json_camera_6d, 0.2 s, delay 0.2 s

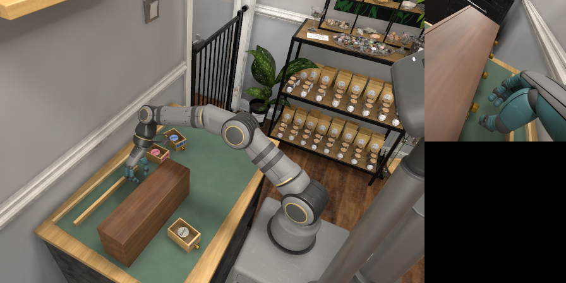R -244 119 1054, 11 78 62, -72 49 -49, 25, tips 13 21 104, 18 58 105, 4 58 105. Base. Camera 939, 7 -73 -68
{"arm": {"position": [-0.244, 0.119, 1.054], "rotation": [0.684, 0.390, -0.616, -0.721, 0.493, -0.488], "gripper": 0.025, "thumb": [0.013, 0.021, 0.104], "index": [0.018, 0.058, 0.105], "middle": [0.004, 0.058, 0.105]}, "base": [0.000, 0.000, 0.000]}

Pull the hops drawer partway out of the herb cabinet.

{"arm": {"position": [-0.234, 0.163, 1.088], "rotation": [0.761, 0.287, -0.581, -0.634, 0.517, -0.575], "gripper": 0.025, "thumb": [0.013, 0.021, 0.104], "index": [0.018, 0.059, 0.106], "middle": [0.004, 0.058, 0.106]}, "base": [0.000, 0.000, 0.000]}
